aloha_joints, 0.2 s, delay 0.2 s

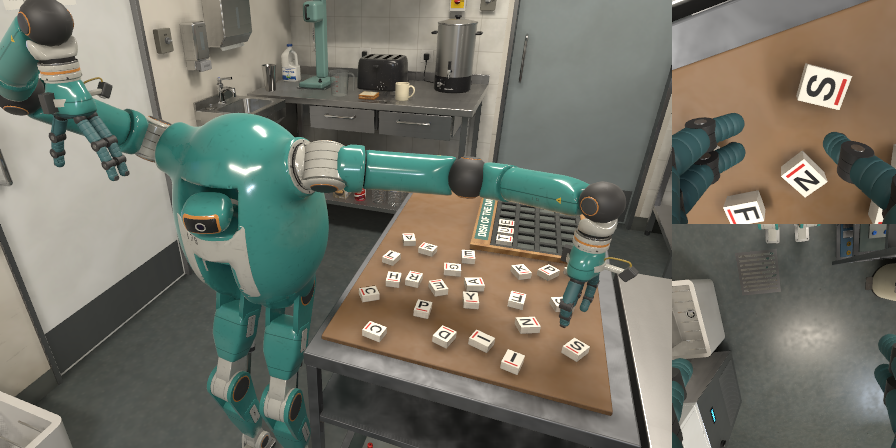R joints 125 43 -60 83 121 -115 -12, 370 -40 387, 0 0 -100, 0 100 0, 126, tips 0 -75 146, 12 74 147, -12 74 147. L joints -45 72 65 64 -101 101 -72, 35 795 80, 1 -1 -100, 95 -32 2, 55, tips 0 37 146, 12 -36 147, -12 -36 147. Torso joints 483. Base. Camera 903 702 679, -80 -38 -47, -42 91 -2
[-0.782, 1.256, 1.135, 1.109, -1.754, 1.758, -1.250, 0.44, 0.000, 0.037, 0.146, 0.012, -0.036, 0.147, -0.012, -0.036, 0.147, 2.174, 0.756, -1.047, 1.444, 2.103, -2.007, -0.204, 1.00, 0.000, -0.075, 0.146, 0.012, 0.074, 0.147, -0.012, 0.074, 0.147, 0.483, 0.000, 0.000, 0.000]

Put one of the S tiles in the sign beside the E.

[-0.631, 1.368, 0.939, 0.940, -1.729, 1.687, -1.468, 0.44, 0.000, 0.037, 0.146, 0.012, -0.036, 0.147, -0.012, -0.036, 0.147, 2.175, 0.756, -1.046, 1.445, 2.104, -2.008, -0.203, 1.00, 0.000, -0.075, 0.146, 0.012, 0.074, 0.147, -0.012, 0.074, 0.147, 0.483, 0.000, 0.000, 0.000]
